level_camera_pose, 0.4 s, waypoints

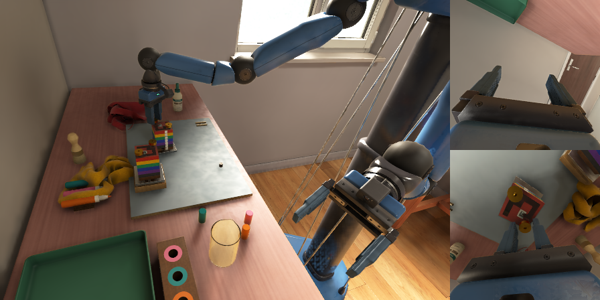R -227 487 843, 0 100 0, -43 0 -90, 33. L 187 319 228, -76 31 -57, 63 13 -77, 94. Base. Camera 626, 6 59 81, 100 -9 0
R443622461500600500457500410033 L547580307424531443563513423094 B500500500

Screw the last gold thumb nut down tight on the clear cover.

R443622461500600500549500413033
